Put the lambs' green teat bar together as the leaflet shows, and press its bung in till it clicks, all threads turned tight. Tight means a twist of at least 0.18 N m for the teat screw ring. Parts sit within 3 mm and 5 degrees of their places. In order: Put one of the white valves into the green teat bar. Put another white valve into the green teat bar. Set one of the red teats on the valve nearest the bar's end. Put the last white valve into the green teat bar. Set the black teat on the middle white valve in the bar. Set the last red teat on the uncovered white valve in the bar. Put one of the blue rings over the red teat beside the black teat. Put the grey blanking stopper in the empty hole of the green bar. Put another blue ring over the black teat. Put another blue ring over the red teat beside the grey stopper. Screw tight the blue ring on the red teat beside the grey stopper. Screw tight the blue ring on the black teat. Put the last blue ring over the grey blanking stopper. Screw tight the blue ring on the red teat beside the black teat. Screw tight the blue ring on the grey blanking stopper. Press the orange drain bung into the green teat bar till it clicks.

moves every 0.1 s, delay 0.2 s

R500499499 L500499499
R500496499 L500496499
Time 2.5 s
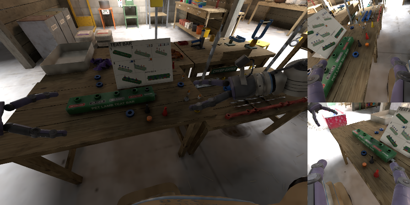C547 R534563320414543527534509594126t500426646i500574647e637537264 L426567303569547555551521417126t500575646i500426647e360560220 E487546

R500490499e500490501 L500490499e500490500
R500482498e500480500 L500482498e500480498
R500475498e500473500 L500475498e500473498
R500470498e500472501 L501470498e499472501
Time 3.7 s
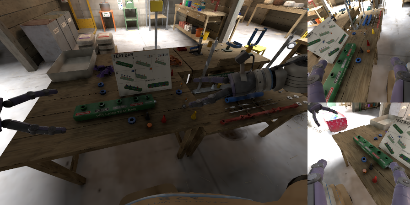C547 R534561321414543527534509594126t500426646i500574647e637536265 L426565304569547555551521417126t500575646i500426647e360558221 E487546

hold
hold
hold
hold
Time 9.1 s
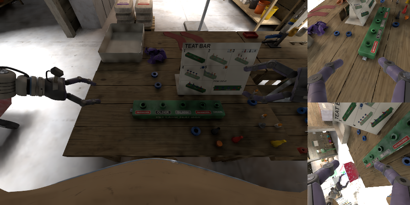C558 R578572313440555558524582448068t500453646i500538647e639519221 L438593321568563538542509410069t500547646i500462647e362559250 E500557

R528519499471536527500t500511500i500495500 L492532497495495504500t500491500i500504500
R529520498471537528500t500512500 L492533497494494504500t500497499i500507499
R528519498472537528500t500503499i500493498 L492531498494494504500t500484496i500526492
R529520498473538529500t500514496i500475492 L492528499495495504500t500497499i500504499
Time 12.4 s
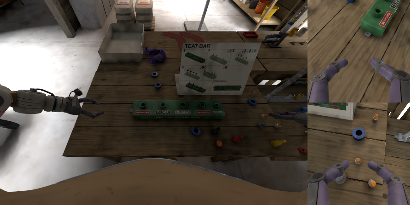C558 R656630315492581558599500514037t500473646i500526647e642537234 L430622320554577535555500416045t500531646i500470647e365568249 E500557

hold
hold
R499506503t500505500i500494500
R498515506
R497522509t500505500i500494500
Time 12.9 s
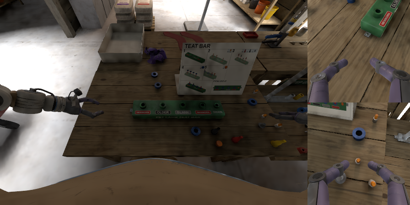C558 R656630315492581558599500514037t500473646i500526647e642537234 L430622320554577535555500416045t500531646i500470647e365568249 E500557

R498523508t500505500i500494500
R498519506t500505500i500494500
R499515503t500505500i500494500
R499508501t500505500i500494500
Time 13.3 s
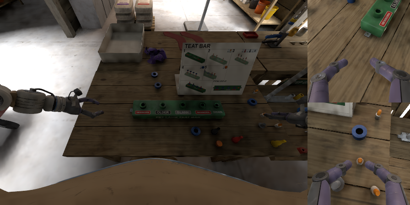C558 R656638319492581558599500514024t500479646i500520647e641543240 L430622320554577535555500416045t500531646i500470647e365568249 E500557

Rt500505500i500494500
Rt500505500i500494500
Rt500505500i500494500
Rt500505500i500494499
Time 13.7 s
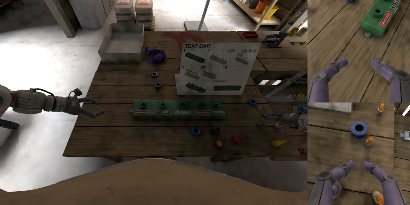C558 R655643320492581558599500514010t500485646i500513647e640546243 L430622320554577535555500416045t500531646i500470647e365568249 E500557

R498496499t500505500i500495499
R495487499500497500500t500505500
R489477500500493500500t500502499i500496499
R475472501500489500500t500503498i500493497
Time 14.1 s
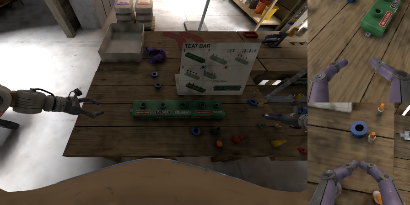C558 R655643320492581558599500514000t500491646i500506647e640546243 L430622320554577535555500416045t500531646i500470647e365568249 E500557

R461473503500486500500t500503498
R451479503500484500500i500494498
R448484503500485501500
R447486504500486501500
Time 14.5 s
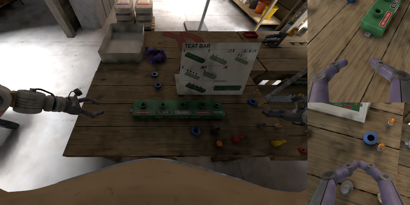C558 R646633320484581557596499527000t500492646i500505646e641540239 L430622320554577535555500416045t500531646i500470647e365568249 E500557

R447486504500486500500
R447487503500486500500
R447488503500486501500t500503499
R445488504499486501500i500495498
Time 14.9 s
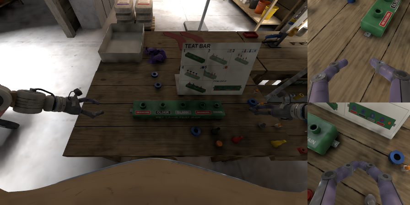C558 R624628322473581552589499546000t500492646i500505647e641539238 L430622320554577535555500416045t500531646i500470647e365568249 E500557

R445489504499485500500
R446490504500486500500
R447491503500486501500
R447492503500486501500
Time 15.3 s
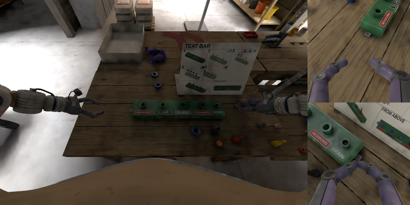C558 R603623324463581545578500563000t500492646i500505647e641541243 L430622320554577535555500416045t500531646i500470647e365568249 E500557

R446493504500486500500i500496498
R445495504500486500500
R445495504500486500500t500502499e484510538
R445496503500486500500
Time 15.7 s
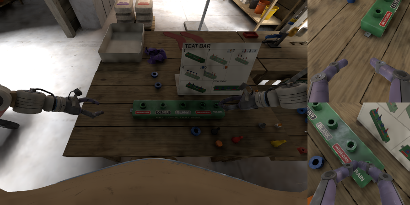C558 R581621325455581538564500577000t500492646i500505647e638546253 L430622320554577535555500416045t500531646i500470647e365568249 E500557

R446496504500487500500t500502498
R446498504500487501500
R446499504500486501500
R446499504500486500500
